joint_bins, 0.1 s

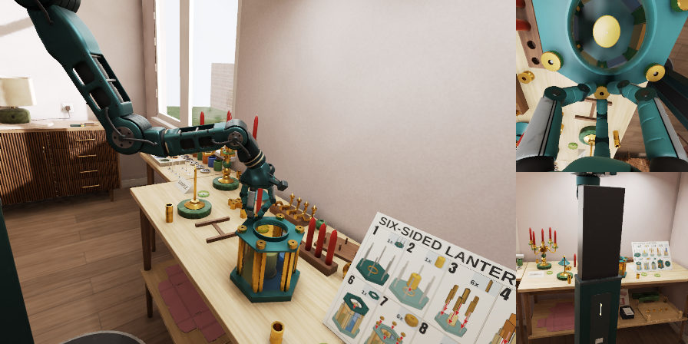R joints 45 22 80 9 -64 166, 439 -339 174, -1 0 -100, -85 53 1, 19, tips 0 -18 152, 15 9 152, -15 9 152. Torso joints 832. Base. Camera -92 -797 544, 72 62 -33, 67 -73 9

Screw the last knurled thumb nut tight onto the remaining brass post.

128 127 128 129 130 126 9 128 123 130 134 133 132 122 131 131 128 128 128 128
